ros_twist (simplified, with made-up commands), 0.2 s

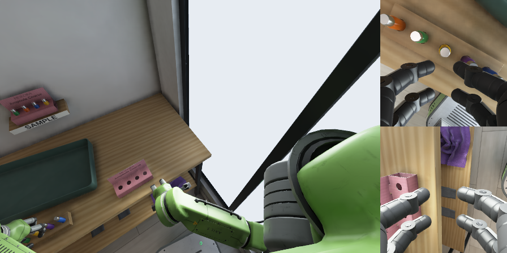R 325 -11 115, 44 9 -89, -88 -17 -45, 30, tips 19 -23 146, 18 23 147, -18 23 146, -18 -23 147. L 379 462 97, 14 11 -98, 59 -81 0, 20, tips 18 18 147, 18 -18 147, -18 -18 146, -18 18 146. Base. Camera 100 -29 812, 56 -25 -79, -40 -92 0

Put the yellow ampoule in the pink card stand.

right_twist: {linear: {x: 0.000, y: 0.000, z: 0.000}, angular: {x: 0.00, y: 0.00, z: 0.00}}
right_gripper: {position: 0.030}
right_thumb: {thumb_x: 0.000, thumb_y: 0.000, thumb_z: 0.000}
right_index: {index_x: 0.000, index_y: 0.000, index_z: 0.000}
right_middle: {middle_x: 0.000, middle_y: 0.000, middle_z: 0.000}
right_ring: {ring_x: 0.000, ring_y: 0.000, ring_z: 0.000}
left_twist: {linear: {x: 0.005, y: -0.004, z: -0.002}, angular: {x: 0.00, y: 0.00, z: 0.00}}
left_gripper: {position: 0.020}
left_thumb: {thumb_x: 0.000, thumb_y: 0.000, thumb_z: 0.000}
left_index: {index_x: 0.000, index_y: 0.000, index_z: 0.000}
left_middle: {middle_x: 0.000, middle_y: 0.000, middle_z: 0.000}
left_ring: {ring_x: 0.000, ring_y: 0.000, ring_z: 0.000}
cmd_vel: {linear: {x: 0.000, y: 0.000}, angular: {z: 0.00}}
